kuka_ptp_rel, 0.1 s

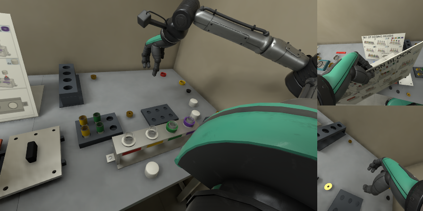R joints 63 109 -36 121 83 -69 45, 451 -451 166, 0 1 -100, 92 -39 -1, 49, tips 15 15 124, 24 79 125, 6 79 125, -10 40 66, -21 39 59. L joints 138 44 -67 80 99 -108 56, 490 179 448, -11 -33 -94, -99 -8 14, 0, tips 15 -37 124, 21 -49 125, 3 -49 123, -13 -47 121, -28 -49 109. Torso joints 160. Base. Head -52 32. Camera 158 -71 390, 39 -67 -63, -77 -62 19

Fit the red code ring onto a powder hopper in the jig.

R: PTP_REL {A1 -1.03, A2 -1.24, A3 -0.72, A4 -3.82, A5 -0.99, A6 1.24, A7 -1.12}
R: GRIP(49.5)
